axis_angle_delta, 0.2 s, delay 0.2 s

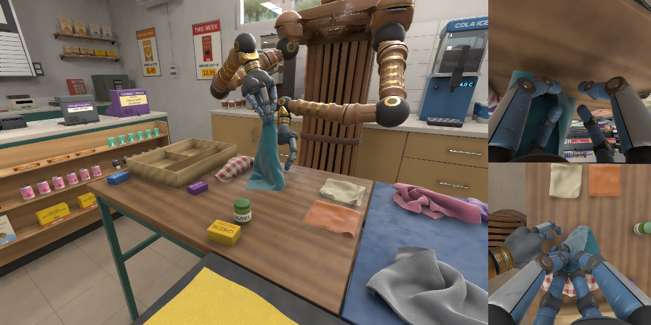R 611 -79 249, 3 38 -93, 71 -66 -24, 1, tips 0 -11 182, 11 1 181, 0 9 183, -10 -3 184. L 564 -34 45, 55 22 -81, -80 44 -42, 48, tips 0 34 179, 34 0 179, 0 -34 179, -33 0 179. Base. Camera 1377 333 391, -77 -53 -36, -56 83 -2

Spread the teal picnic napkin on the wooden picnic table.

right position: 0.2 2.1 1.2; rotation: -0.99 0.14 0.03 1.6; gripper: 0.0; thumb: 0.0 2.2 -1.3; index: -2.8 -0.1 -1.8; middle: -0.1 -3.2 -1.8; ring: 3.4 0.2 -2.0
left position: 0.1 0.3 0.1; gripper: 4.9; thumb: 0.0 0.0 0.0; index: -0.1 0.0 0.0; middle: 0.0 0.1 0.0; ring: 0.0 0.0 0.0
